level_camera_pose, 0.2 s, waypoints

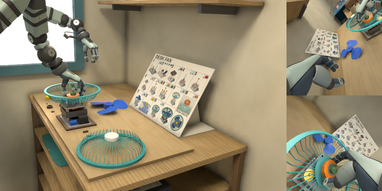R -282 346 1089, 0 100 -1, 89 1 46, 51, tips 13 6 104, 20 70 105, 6 71 105, -8 34 52. L -270 257 1423, 0 100 0, -87 0 49, 29, tips 12 -18 105, 20 -60 105, 5 -60 106, -8 -34 56. Base. Camera 469, 1 30 96, 100 -4 0
R430586522500600499589501546051t500500500i500500500m500500500r500500500 L432564606500600500413500549029t500500500i500500500m500500500r500500500 B500500500

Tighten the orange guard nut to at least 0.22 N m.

R430587522500600500562500578057t499498500i500503500m500503500 L433564606500600500413500549029r500500499
